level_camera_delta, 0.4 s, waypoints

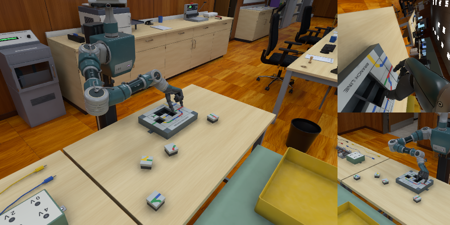R 69 601 1037, 38 85 -35, 67 1 74, 40, tips 16 9 125, 16 85 126, 6 44 73, -10 40 62, -21 39 58. Base. Camera 1515, 2 53 85, 100 -4 0

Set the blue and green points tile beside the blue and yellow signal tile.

R476480345496551496500t500499500i500500500m500500500r500500503l500500501 B500500500
